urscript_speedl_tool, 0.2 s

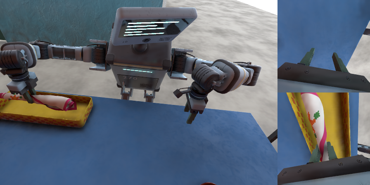R -482 509 509, 0 100 -1, 9 1 100, 22. L 254 485 426, -1 100 -1, 9 1 100, 60. Base. Camera 608, 4 65 76, 100 -6 0

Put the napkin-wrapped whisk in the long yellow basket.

speedl(in_tool([-0.012, 0.011, 0.146, 0.00, 0.00, 0.00]), a=5) # right
rq_move(231) # right
speedl(in_tool([0.000, 0.000, 0.000, 0.00, 0.00, 0.00]), a=5) # left
rq_move(116) # left
set_base([0.000, 0.000, 0.00])
